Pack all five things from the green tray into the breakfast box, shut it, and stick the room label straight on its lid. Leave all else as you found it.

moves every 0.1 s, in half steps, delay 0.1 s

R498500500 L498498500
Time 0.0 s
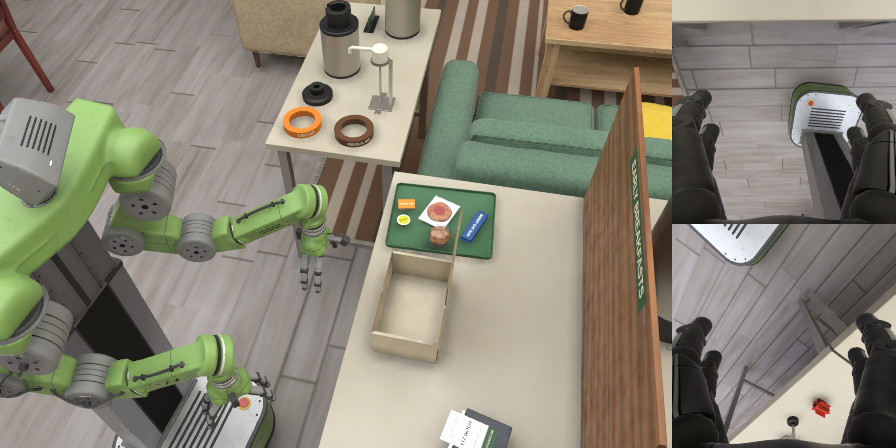C551 R423825391500600502591499541126t518426647i518574647m482574647r482426647e351790391 L468825485501600498471498404126t518574647i518426647m482426647r482574647e395788484

B500503501
B501511503
B502523506
B503535509
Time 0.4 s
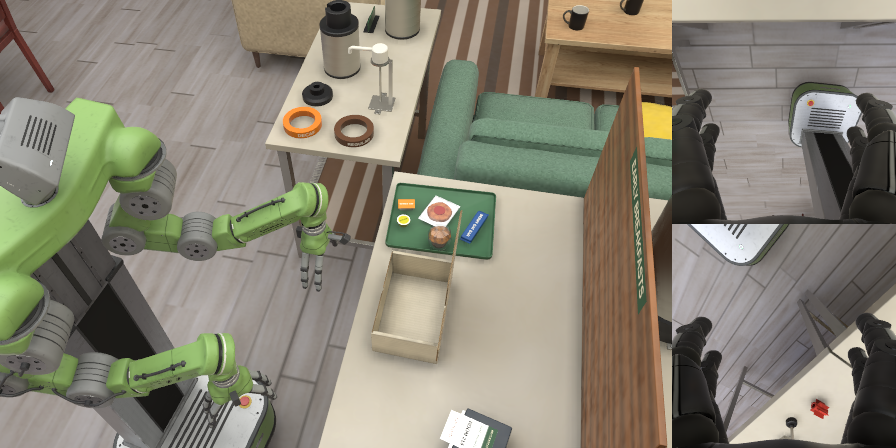C551 R424825392501600502591499541126t518426647i518574647m482574647r482426647e352790392 L469824487502600498471499404126t518574647i518426647m482426647r482574647e395788485

B503545512
B503552514
B503558515
B504562516
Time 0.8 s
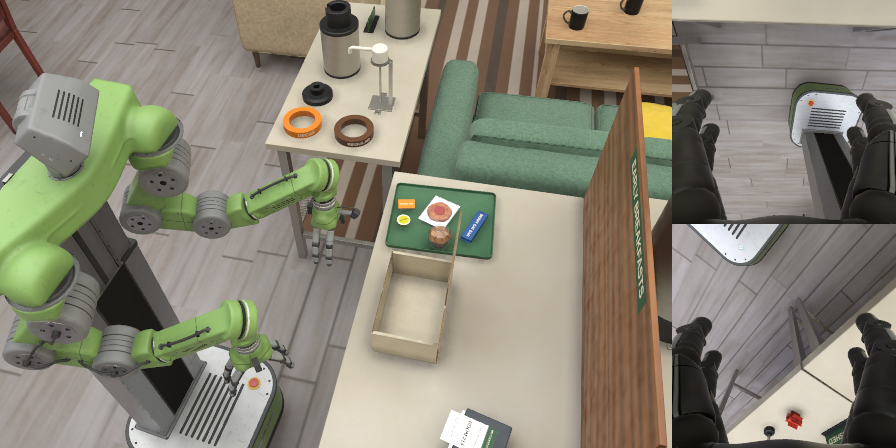C551 R434825413500600502590499544126t518426647i518574647m482574647r482426647e361790408 L476825510501600498475498403126t518574647i518426647m482426647r482574647e401788502

B504563516
B504560516
B503557515
R496498497 B503552514
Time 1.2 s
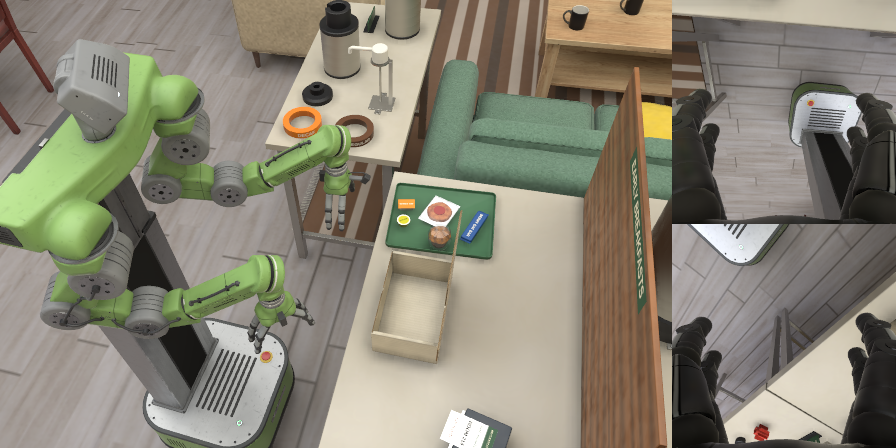C551 R446825441500600502588499548126t518426647i518574647m482574647r482426647e373790432 L483825539501600498479498402126t518574647i518426647m482426647r482574647e409788528

B503544512
B503533509
B502522506
B501511503
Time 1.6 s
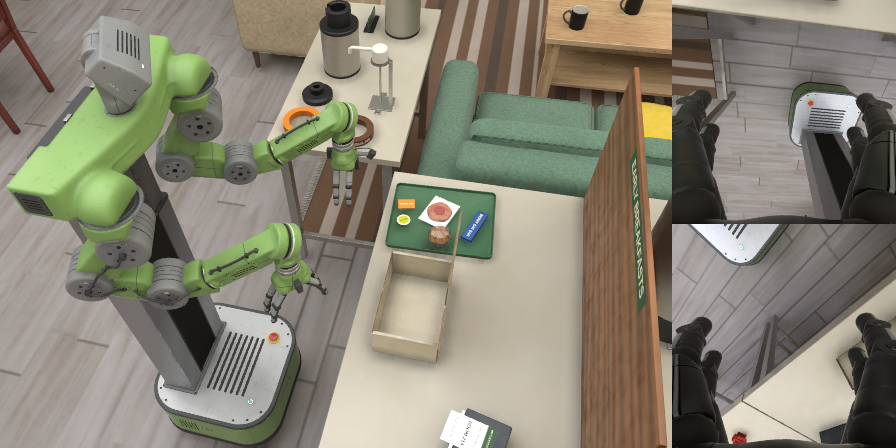C551 R453824460500600501586499551126t518426647i518574647m482574647r482426647e381790450 L487825559501600497482498402126t518574647i518426647m482426647r482574647e414788547

hold
hold
hold
hold
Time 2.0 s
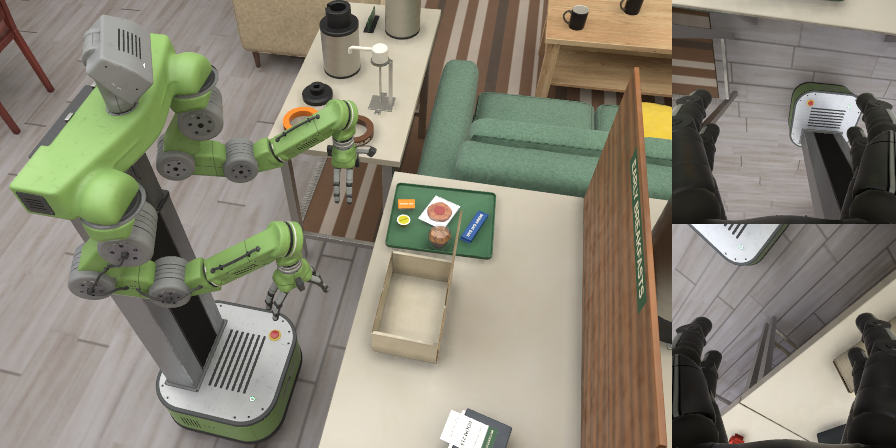C551 R454825460500600502586499551126t518426647i518574647m482574647r482426647e382790452 L487824559502600498483498402126t518574647i518426647m482426647r482574647e415788550

hold
R511500480491498496500 L514504491499496496500t500495500i500505500m500505500r500495500
R522502450480496489500 L533508475496492489500t500490500i500510500m500510500r500490500
R541498415465494481500 L559512461497488479500t500488500i500512500m500512500r500488500
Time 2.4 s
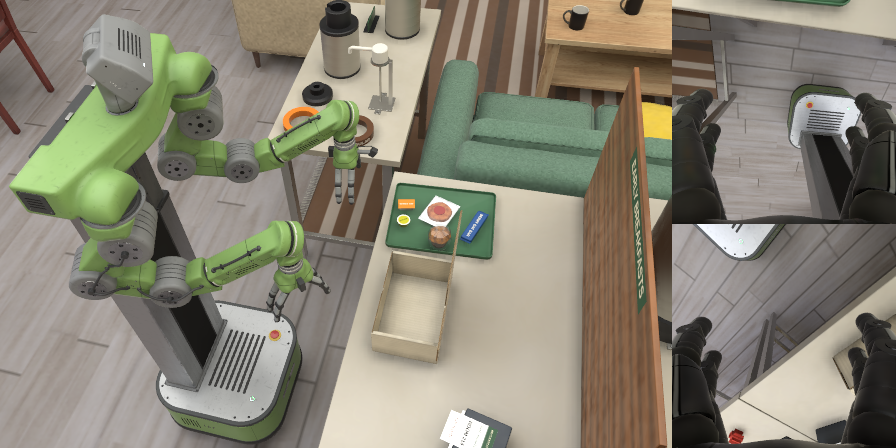C551 R455825458502600498585500552126t518426647i518574647m482574647r482426647e383790452 L489825559503600497484498401126t518571647i518429647m482429647r482571647e415788550

R555492392455494475500 L583516452497486470500t500490500i500511500m500511500r500489500
R564478378447492473500 L605512447497484462500t500493500i500511500m500511500r500489500
R566464372443492472500 L618504444496486456500t500495500i500511500m500511500r500489500
R565448374439492471500 L625490443498488450500t500495500i500504500m500504500r500496500
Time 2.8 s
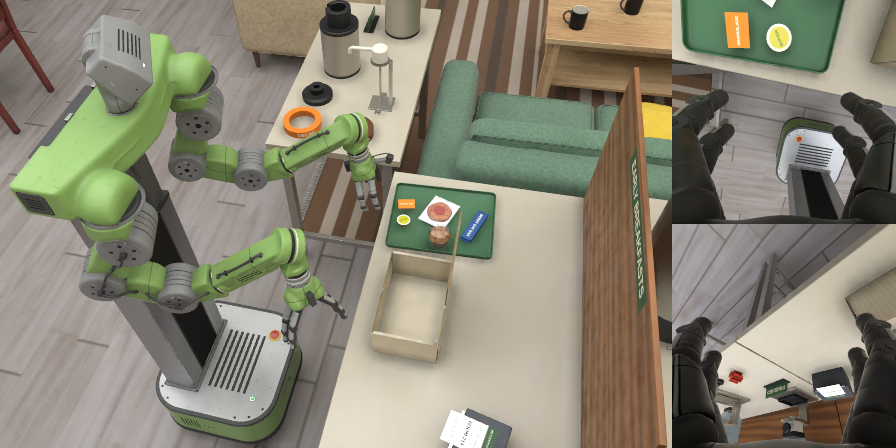C551 R467822435518593468583503556126t518426647i518574647m482574647r482426647e386796452 L508828549524597496494498400099t518558647i518443647m482443647r482557647e421795548

R562432377437494471500 L625478443500490447500t500494500i500504500m500504500r500496500
R556418386437494473500 L618466446501494445500t500499500
R550406395436492474500e509512496 L607458449502498447500t500494501i500517500m500517500r500483500
R543394407436492474500 L584458458502500455500t500501500i500501500m500501500r500499500
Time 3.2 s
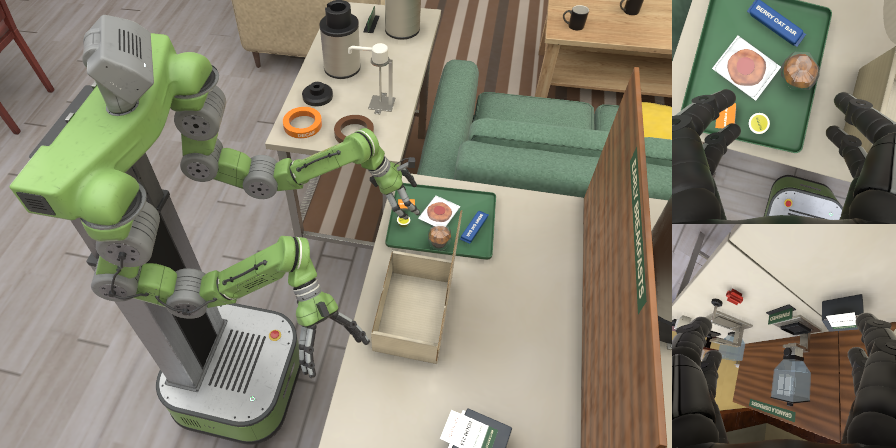C551 R480808409535567435582512557126t518426647i518574647m482574647r482426647e390802452 L534824538555583498499499400089t518554647i518449647m482449647r482551647e428801545

R538386419436494476500 L559464469502500467500t500497500i500501500m500501500r500499500
R533374432436494476500 L529476482501500480500i500494499m500494499r500506499
R528372445435494480500 L510490494
R520370460434494482500 Li500498500m500498500
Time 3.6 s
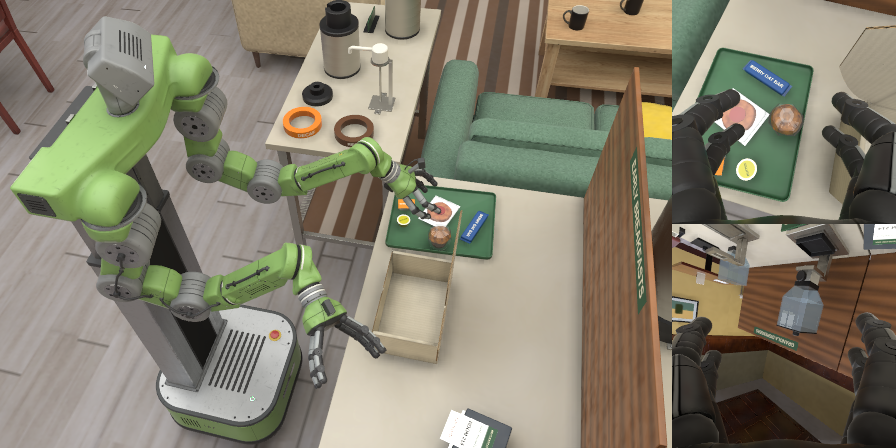C551 R489780391546522414582526551126t518426647i518574647m482574647r482426647e393804450 L545818532570571499499500400084t518551647i518451646m482451646r482549646e431803543

R517366473434494484500 Li500499500m500499500r500501500
R513368487433494486500e508502494
R509370498435494489500
R507376512434494491500
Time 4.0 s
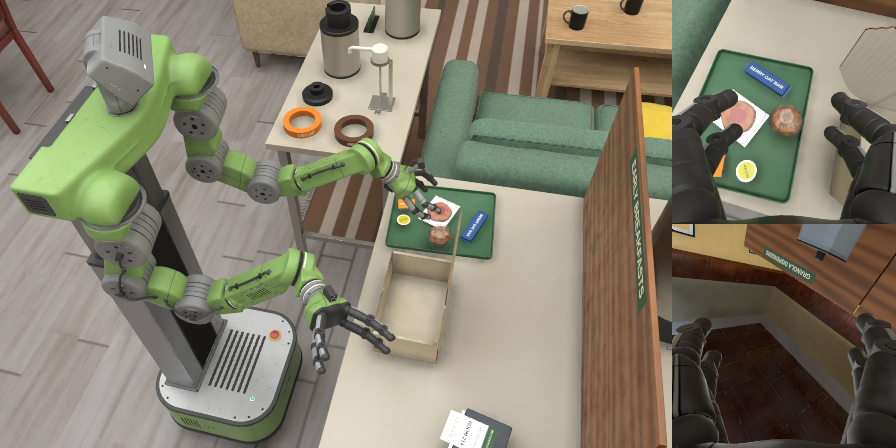C551 R492756387550484415583538541126t518426647i518574647m482574647r482426647e395805449 L545818532571571499499500400084t518551647i518450647m482450647r482550646e431803543

R505382524434494492500
R506390536435494495500
R505396547434494499500
R505408555434494501500
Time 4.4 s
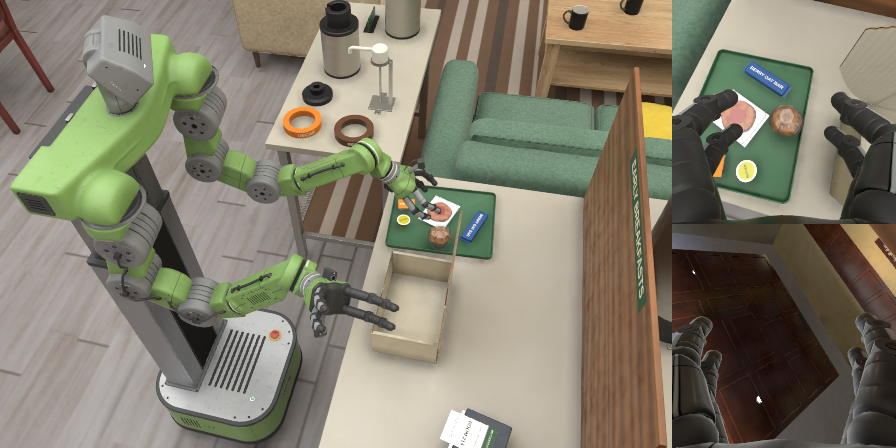C551 R494732393551448432583550524126t518426647i518574647m482574647r482426647e397806448 L545818532571571499499500400084t518551647i518450647m482450647r482550646e430803543

R508420562436496503500t500503500i500498500m500498500r500502500
R511434566437496507500t500508500i500492500m500492500r500508500
R513446567438496508500t500512500i500488500m500488500r500512500e515508489 Le508514500
R511468550455498508500t500511500i500489500m500489500r500511500
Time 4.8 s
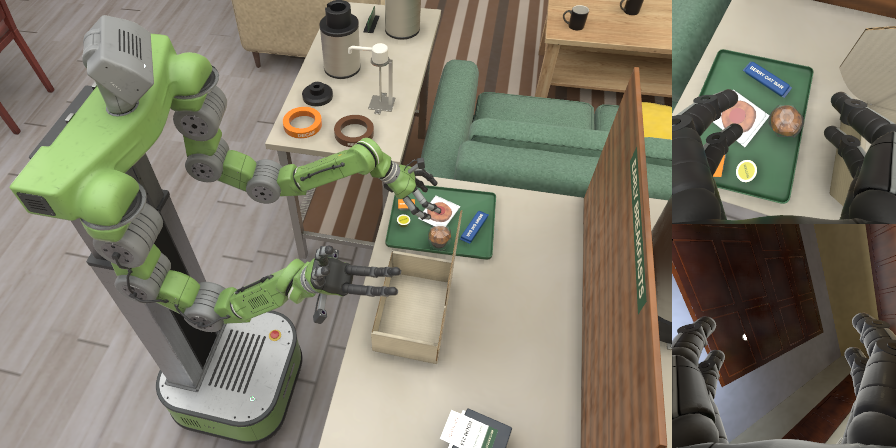C551 R497716406555426462581559502121t518432647i518568647m482568647r482432647e401808445 L545818532571571499499500400084t518551647i518450647m482450647r482550646e430803543

R509486533471498508500t500508500i500489500m500489500r500511500
R505490524480498506500t500506500i500489500m500489500r500511500
R505492522480498506500t500504500i500489500m500489500r500511500
R505492522483500504500t500505500i500489500m500489500r500511500
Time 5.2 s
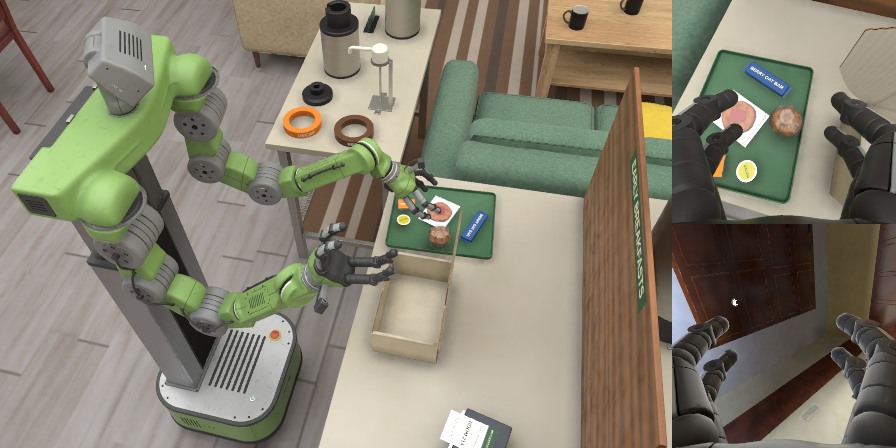C551 R499713413559422478578562490095t518443647i518554647m482554647r482446647e404810443 L545817532571571499499500400084t518551647i518450647m482450647r482550646e431805543

R506494518485500505500t500507500i500489500m500489500r500511500
R507498522482500506500t500508500i500489500m500489500r500511500
R509496533471500510500t500509500i500489500m500489500r500511500
R515500543462498512500t500509500i500488500m500488500r500512500
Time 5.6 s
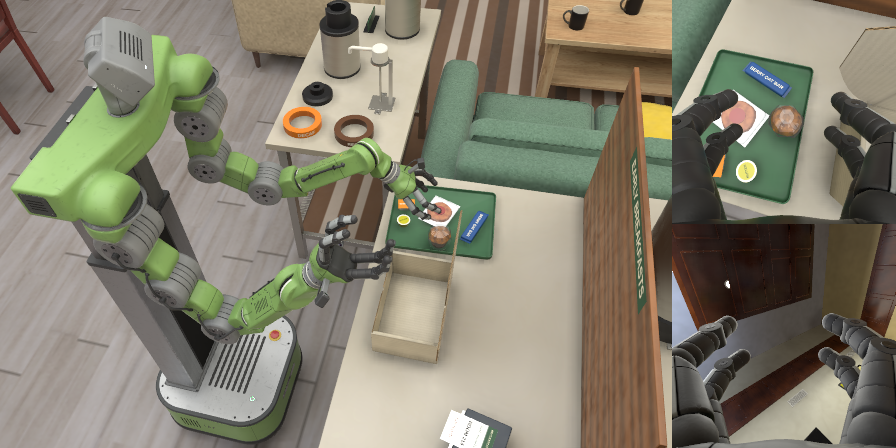C551 R501711418562423487575563482075t518451647i518542647m482542647r482458647e411816441 L546818532571571499499500400084t518551647i518450647m482450647r482550646e431805543

R519508548456500514500t500509500i500488500m500488500r500512500
R525520549450500521500t500508500i500488500m500488500r500512500
R530534546446502526500t500511500i500494500m500494500r500506500
R534548539446504530500t500512499i500494499m500494499r500506499
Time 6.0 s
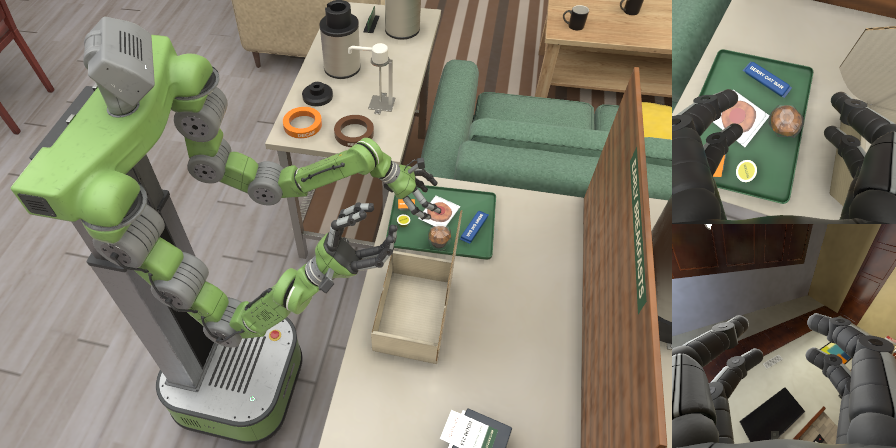C551 R507715430573433514566562458048t518463647i518527647m482527647r482473647e413815438 L545818532571571499499500400084t518551647i518450647m482450647r482550646e431805543

R534560529445504532500t500512500i500496500m500496500r500504500 L498498500
R533570518447506535500t500505499i500490498m500490498r500510498
R529578507448508537500t500501500i500499500m500499500r500501500
R526586494449510539500t500504500i500499500m500499500r500501500
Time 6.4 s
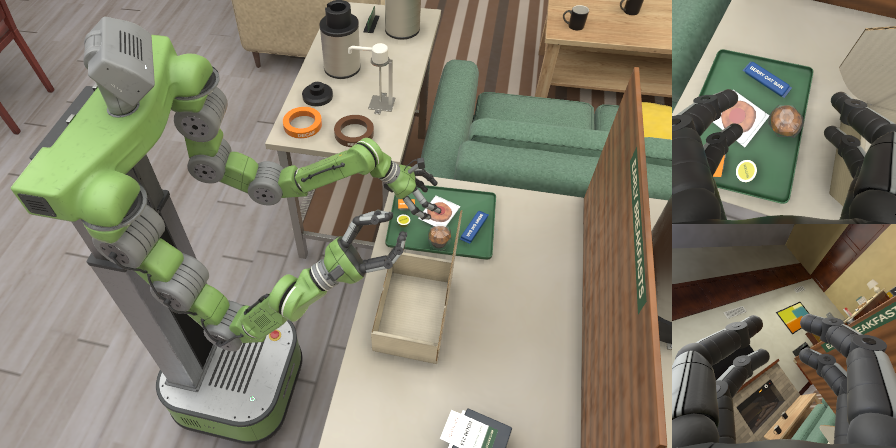C551 R514730434586460531549555433031t518473646i518520646m482520646r482479646e414814435 L545818532571571499499500400084t518551647i518450647m482450647r482550646e431805543

R521590480451510540500t500514496i500484494m500484494r500516494
R516594469453510542500t500501500i500501500m500501500r500499500
R508596457454512545500t500499501
R499596444454516545500t500495502
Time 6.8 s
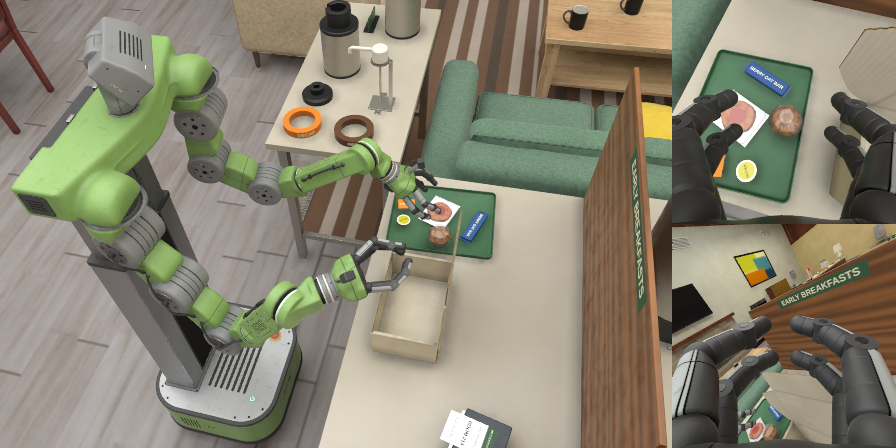C551 R518747430594492532532543416020t518480645i518515644m482515644r482485644e415812432 L545817532571571499499500400084t518551647i518450647m482450647r482550646e431805543

R491596434456516545500
R479592425458518548500
R470588419460518548500
R461580415463518545500
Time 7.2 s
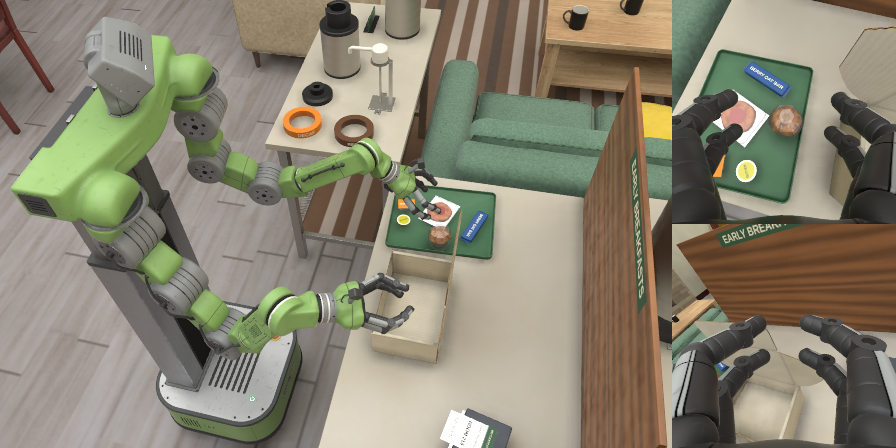C551 R516768416594530517511522403029t518477647i518522646m482522646r482478646e416811428 L545818532571571499499500400084t518551647i518450647m482450647r482550646e431805543

R460566418468516540500
R462548433474514533500
R472530454482512524500
R483514477
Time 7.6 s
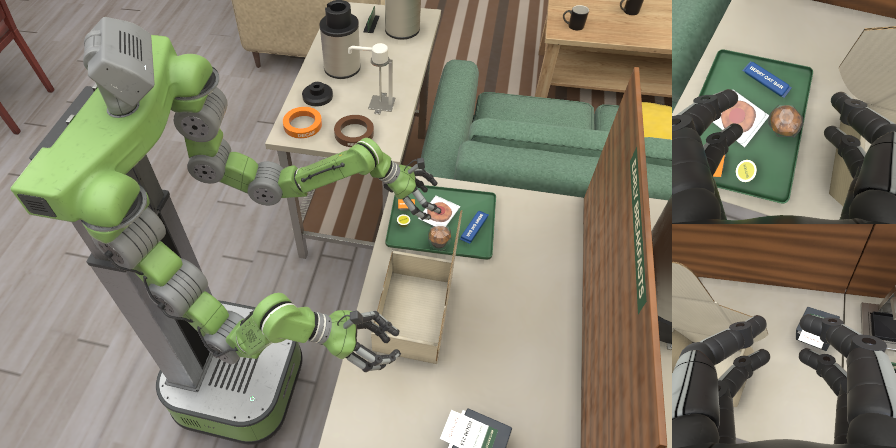C551 R508781400584554499497502400029t518477647i518522646m482522646r482478646e416809425 L545817532571571499499500400084t518551647i518450647m482450647r482550646e431805543

hold
R498500501500500502500
hold
hold
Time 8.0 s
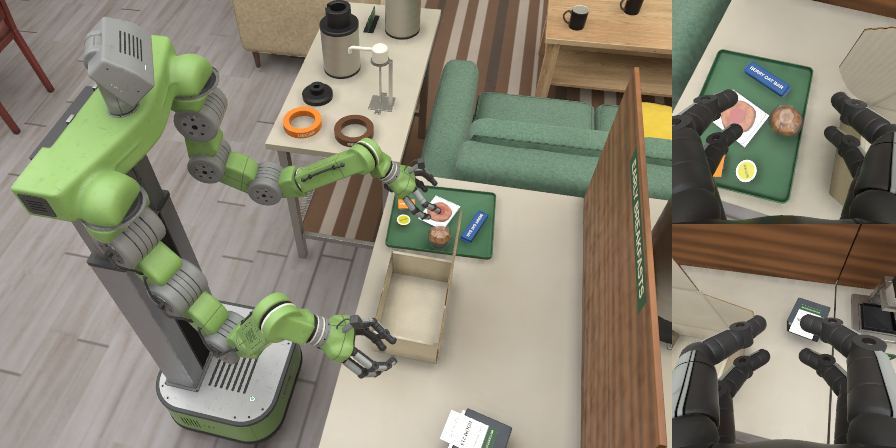C551 R507783398582558496495500400029t518477647i518522646m482522646r482477646e417808425 L545817532571571499499500400084t518551647i518450647m482450647r482550646e431805543

hold
hold
R496496501 L496498501
hold
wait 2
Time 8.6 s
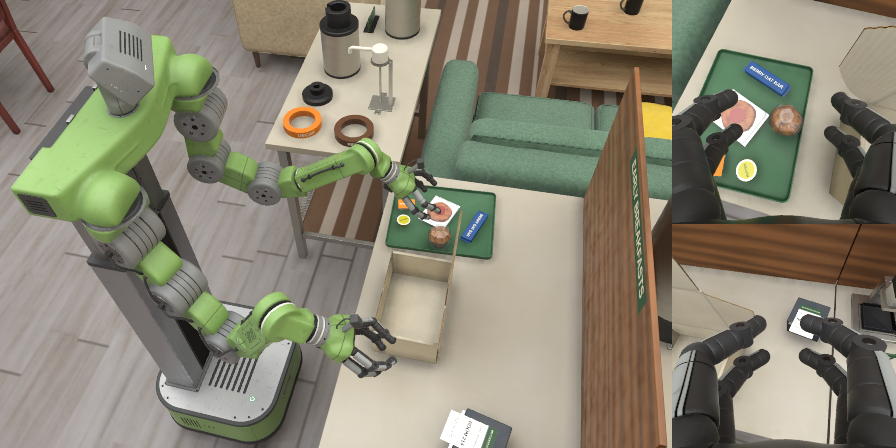C551 R507782398582558496495500400029t518477647i518522646m482522646r482477646e417808424 L545817532571571499499500400084t518551647i518450647m482450647r482550646e431805543

R498500501 L498500501
R498510501e500512502 L498510501e502512500
R498526501e500528502 L498526501e502528500
R498544501e497544503 L498544500e502540500
R500550502e497548503 L500550500e500544500
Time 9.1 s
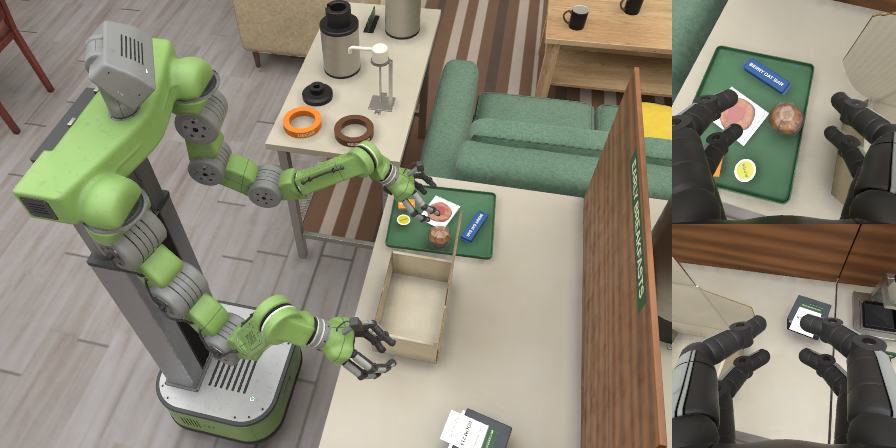C551 R507786398582558496495500400029t518477647i518522646m482522646r482477646e417811425 L545821532571571499499500400084t518551647i518450647m482450647r482550646e431807543

R500548502e497548503 L500548500e500544500
R498542500e500544500 L498542501e502544500
R498540500e500544500 L498540501e502544500
R498540501e502544500 L498540501e502542500
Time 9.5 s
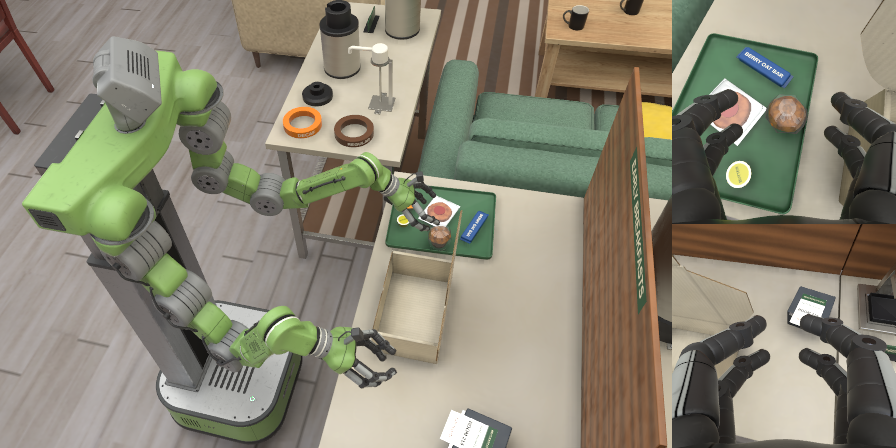C551 R507796398582558496495500400029t518477647i518522646m482522646r482477646e416820425 L545831532571571499499500400084t518551647i518450647m482450647r482550646e430816543

R498532501e507540498 L498532501e506540499
Re507524496 L498516501e506526499
hold
R498498501
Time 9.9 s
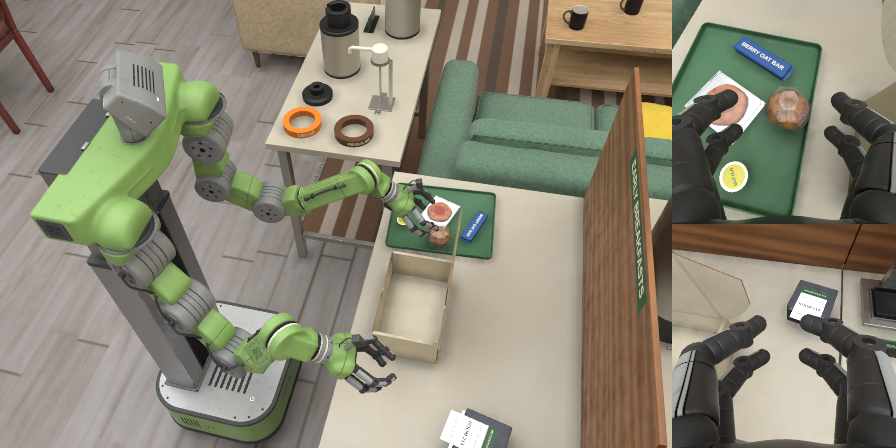C551 R507802398582557496495500400029t518477647i518522646m482522646r482477646e417828425 L545837532571571499499500400084t518551647i518450647m482450647r482550646e431824543

hold
R498500501
L500502500
L511524496
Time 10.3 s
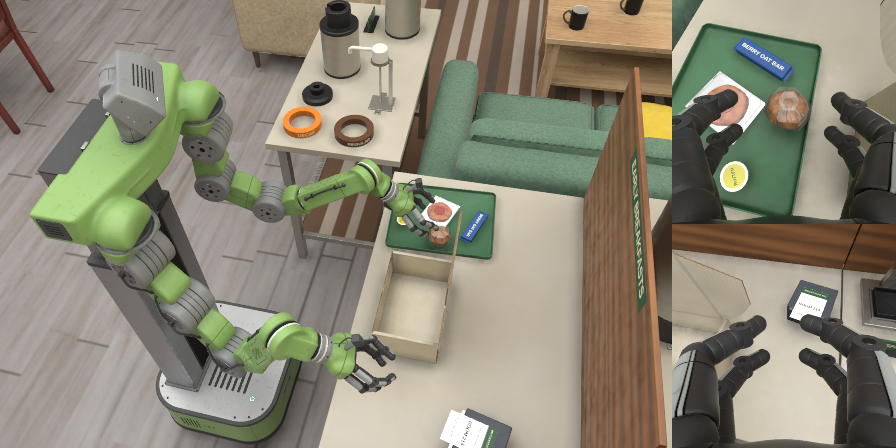C551 R507802398582558496495500400029t518477647i518522646m482522646r482477646e417828425 L545837532571571499499500400084t518551647i518450647m482450647r482550646e431824543

L522548493
L529566492
L529568492
L522560495
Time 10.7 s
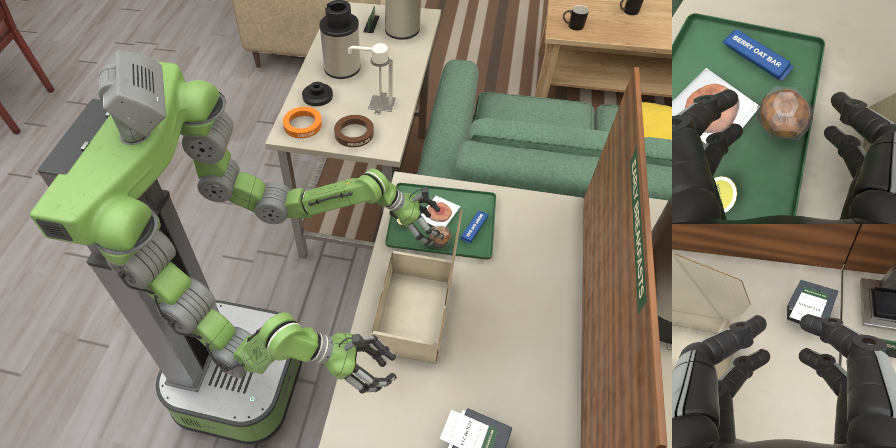C551 R507802398582558496495500400029t518477647i518522646m482522646r482477646e417828425 L550847531570571499499500400084t518551647i518450647m482450647r482550646e432825542

L517548498t500497499i500502500m500502500r500497500
L508530500t500492499i500508500m500508500r500492500
L504514501t500488500i500512500m500512500r500488500
Lt500490500i500512500m500512500r500488500
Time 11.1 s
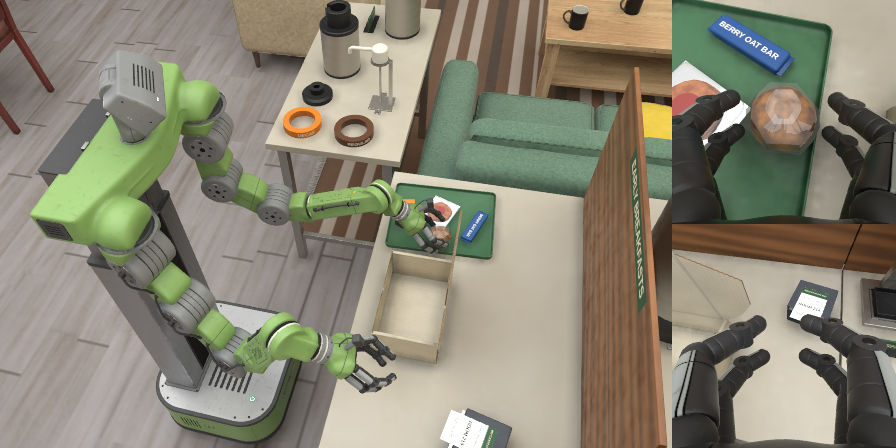C551 R507802398582558496495500400029t518477647i518522646m482522646r482477646e417828425 L553856530570571499499500400075t518545646i518454647m482454647r482546646e434827542

Li500512500m500512500r500488500
Lt500493500i500512500m500512500r500488500
Lt500489500i500512500m500512500r500488500
Lt500495500i500501500m500501500r500499500
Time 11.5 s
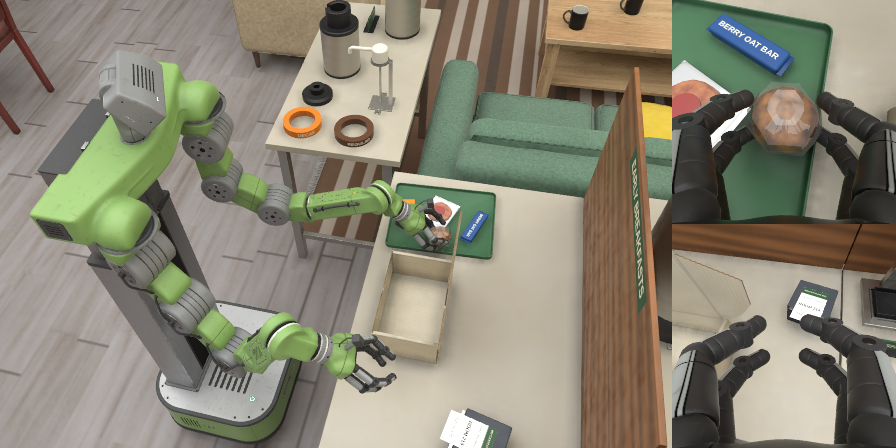C551 R507802398582558496495500400029t518477647i518522646m482522646r482477646e417828425 L553856530571571499499500400055t518536647i518465647m482466647r482535647e434827542

Lt500498499i500506498m500506498r500494498
Lt500495498i500513497m500512497r500489497
hold
L498496501t500493499i500511498m500510498
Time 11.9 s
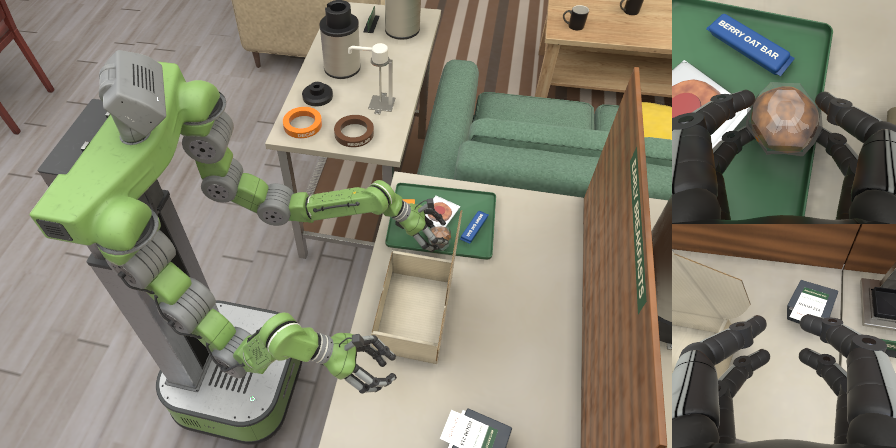C551 R507802398582558496495500400029t518477647i518522646m482522646r482477646e417828425 L553856530571571499499500400054t518536646i518466646m482467646r482535646e434827542

L496476501500502500500
L495450497500506498500
L490432481500524498500
L482430463500542500500
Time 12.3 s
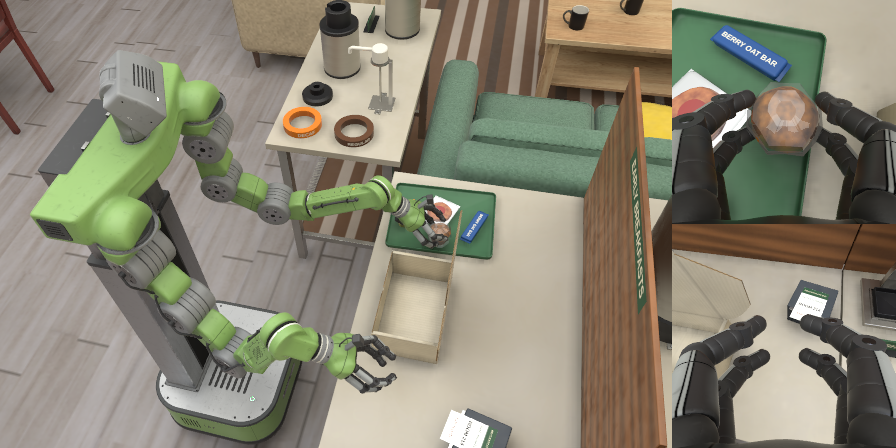C551 R507802398582558496495500400029t518477647i518522646m482522646r482477646e417828425 L553850529571570497496500400053t519536646i518466646m482467646r482535646e434826542

L477428451500556500500
L474430444500564500500
L476434439500566500500
L475438432500566500500
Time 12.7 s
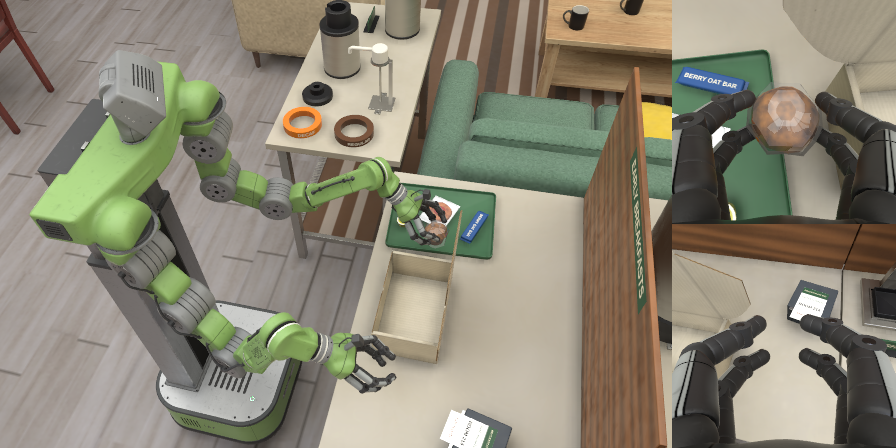C551 R507802398582558496495500400029t518477647i518522646m482522646r482477646e417828425 L548836518565570470458501409053t519536646i518466646m482467646r482535646e436822543

L473446422500566502500
L472456411500566502500
L471470396498564501500
L469486388498562500500
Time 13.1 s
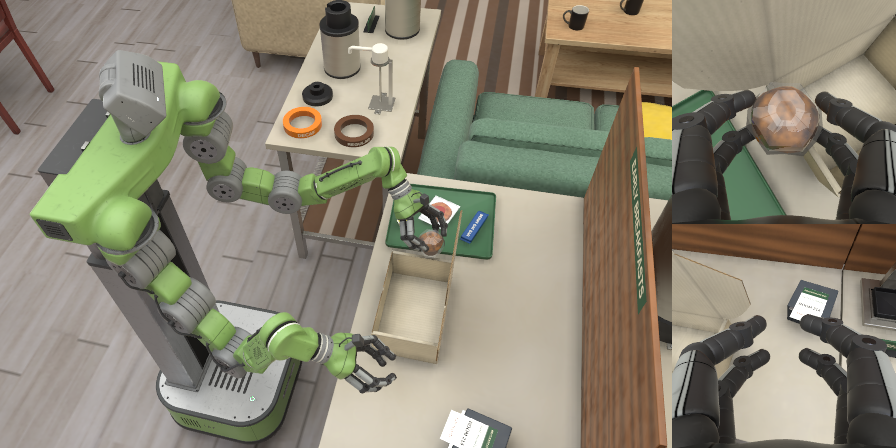C551 R507802398582558496495500400029t518477647i518522646m482522646r482477646e417828425 L542827501545571446422501437053t519536646i518466646m482467646r482535646e443815543

L466502385500556500500e537478466
L464510384500550500500e532482460
Re502498499 L459518385500546502500e529488457
L459524387498542501500
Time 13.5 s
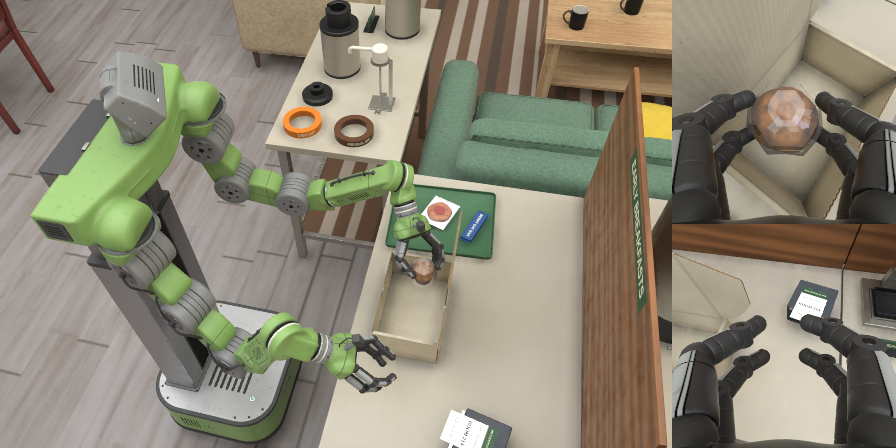C551 R507802398582558496495500400029t518477647i518522646m482522646r482477646e417828424 L535828477521571433405501470053t519536646i518466646m482467646r482535646e450810536

L458534393498538500500
L460544402500534500500
L472560428500524500500
L484576455498514500500
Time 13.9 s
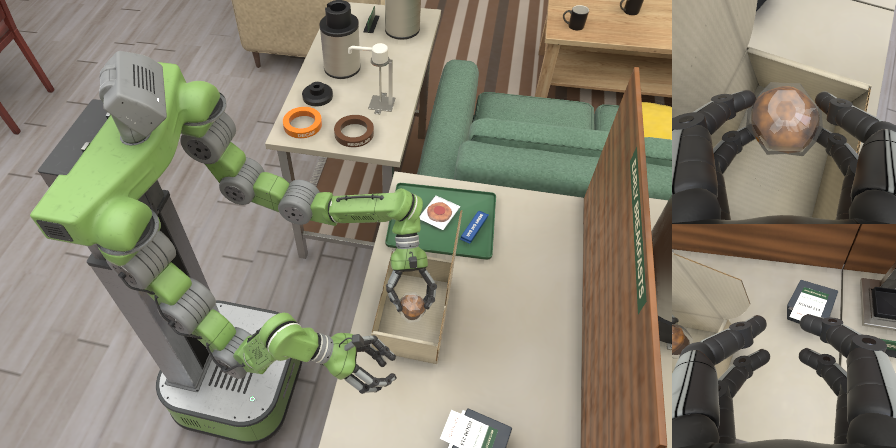C551 R507802398582558496495500400029t518477647i518522646m482522646r482477646e417828425 L527835456503571430400500496053t519536646i518466646m482467646r482535646e454809527

L493582480
L496574491
L499558498
L499540498t500495499i500508499m500508499r500491499
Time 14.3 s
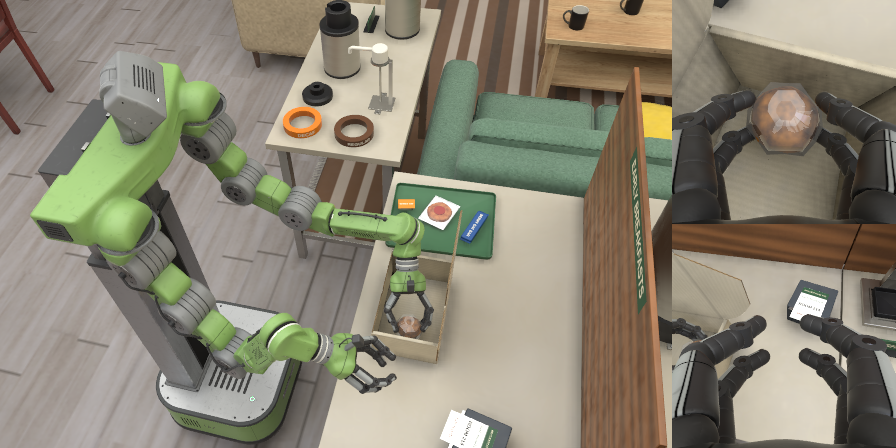C551 R507802398582558496495500400029t518477647i518522646m482522646r482477646e417828424 L525851451500571429400500500053t519536646i518466646m482467646r482535646e454812525

L500522500t500498500i500503500m500503500r500496500
L500510502t500501500i500499500m500499500r500501500
Lt500501500i500499500m500499500r500501500
Lt500502500i500498500m500498500r500502500
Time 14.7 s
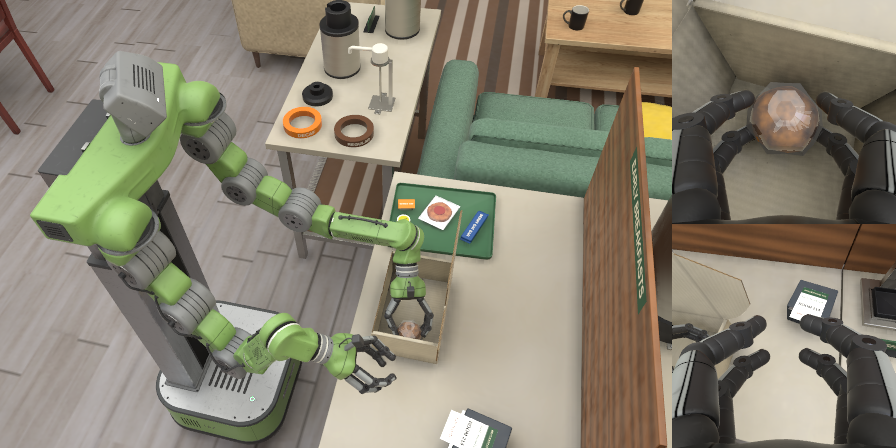C551 R507802398582558496495500400029t518477647i518522646m482522646r482477646e417828425 L526856450500570429400500500056t519537647i518465647m482466647r482536647e454813524

L498498501t500502500i500498500m500498500r500502500
Lt500505500i500494500m500494500r500505500
Lt500510500i500489500m500488500r500510500
Lt500508500m500489500
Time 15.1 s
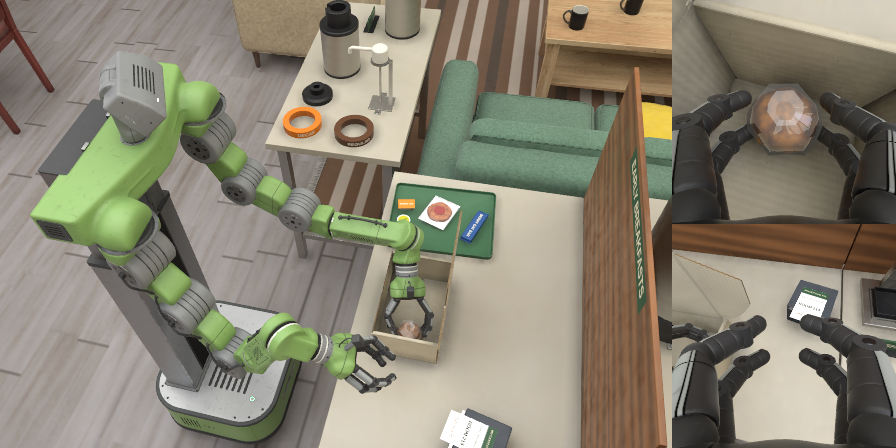C551 R507802398582558496495500400029t518477647i518522646m482522646r482477646e417828425 L525856450500570429400500500063t519540647i518461647m482463647r482539647e454813524

Lm500492500
hold
L499496504
L500474508502500500500
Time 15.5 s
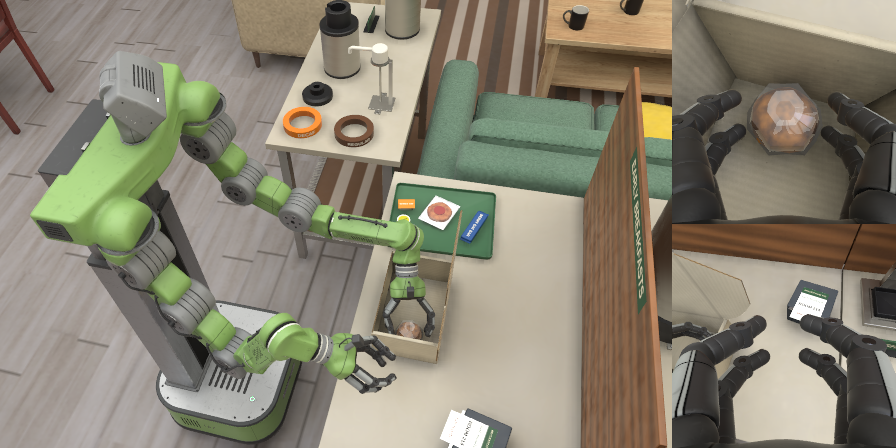C551 R507802398582558496495500400029t518477647i518522646m482522646r482477646e417828424 L525856450500570429400500500078t519547647i518453647m482453647r482547647e454813525

L502446519
L508420545
L513408573
L518410597500496500500
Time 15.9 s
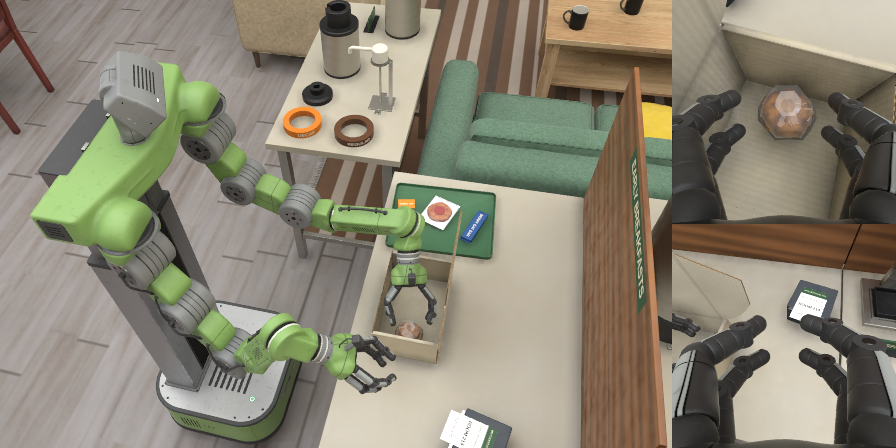C551 R507802398582558496495500400029t518477647i518522646m482522646r482477646e417828424 L527845456501571430400500499078t519547647i518453647m482453647r482547647e454811526

L521422612500492502500t500502500i500498500m500498500r500502500
L524450623500484502500t500508500i500492500m500492500r500508500
L526474632502478500500t500513500i500487500m500487500r500513500e495504554
L525496638501472502500t500517500i500483500m500483500r500517500e489514555
